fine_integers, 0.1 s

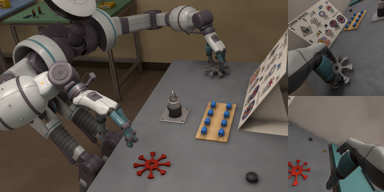R 641 -417 201, 31 -12 -94, 94 -14 32, 119, tips 21 -14 152, 30 130 154, 6 130 155. L 647 431 39, 2 0 -100, -88 47 -2, 28, tips 21 -24 153, 23 -89 155, 9 -55 79. Camera 1196 -1034 815, -49 71 -50, 85 50 -13
64098,-41668,20138,21587,18378,2292,11900,2137,-1360,15191,2991,12958,15360,577,13025,15452,64656,43119,3935,-16092,26823,-208,2770,2115,-2407,15303,2254,-8899,15502,878,-5534,7938

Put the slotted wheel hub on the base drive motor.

64081,-41696,20137,21591,18379,2297,11900,2125,-1353,15192,2996,12954,15362,572,13023,15453,63964,41870,8229,-15814,26633,-465,1269,2195,-3607,15069,2415,-7624,15281,883,-5491,7947
